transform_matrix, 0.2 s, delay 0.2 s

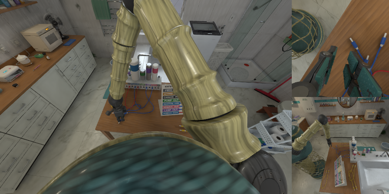R 519 51 944, -1 6 -100, 100 -9 -2, 26. Base. Head -18 52. Camera 122 -23 1661, 59 -19 -79, -31 -95 0
matrix: 0.093 0.996 -0.010 0.519 0.994 -0.092 0.062 0.051 0.061 -0.016 -0.998 0.944; gripper: 0.026
base: 0.000 0.000 0.000
head: -0.312 0.908

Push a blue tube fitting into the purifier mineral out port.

matrix: 0.075 0.997 0.008 0.521 0.997 -0.075 0.035 0.045 0.035 0.005 -0.999 0.946
